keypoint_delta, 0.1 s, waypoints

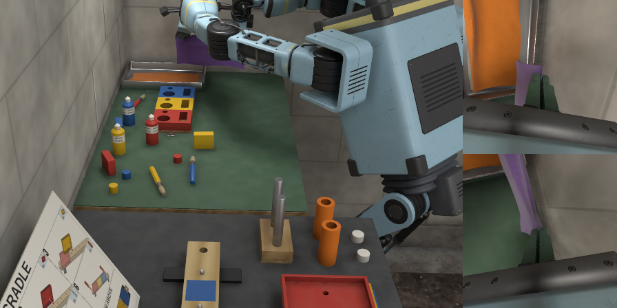R 48 724 2065, -2 84 54, 6 -54 84, 2. L -154 725 2074, -22 79 57, 12 -56 82, 3. Base. Camera 898, 2 50 86, 100 -3 0

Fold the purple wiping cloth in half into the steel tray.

R501500500499498504499502496 L500500501501499502500503495 B500500500
